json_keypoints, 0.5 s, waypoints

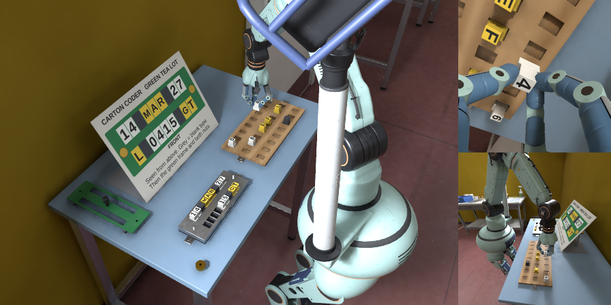R 429 -148 87, 0 0 -100, 98 21 0, 11, tips 0 -25 147, 7 4 146, -6 4 146. Base. Camera -329 809 1049, 48 -52 -71, -74 -68 0
{"arm": {"points": [429.9, -147.9, 206.7, 414.5, -151.2, 86.7, 444.4, -144.7, 86.6], "thumb": [0.0, -25.2, 147.0], "index": [6.6, 4.0, 145.8], "middle": [-5.6, 4.2, 146.4]}, "base": [0.0, 0.0, 0.000]}

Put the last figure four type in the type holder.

{"arm": {"points": [347.7, 27.2, 210.2, 337.4, 25.2, 90.3, 356.9, 29.4, 90.2], "thumb": [0.0, -14.5, 143.0], "index": [-1.6, -1.9, 140.5], "middle": [2.9, -3.2, 140.9]}}
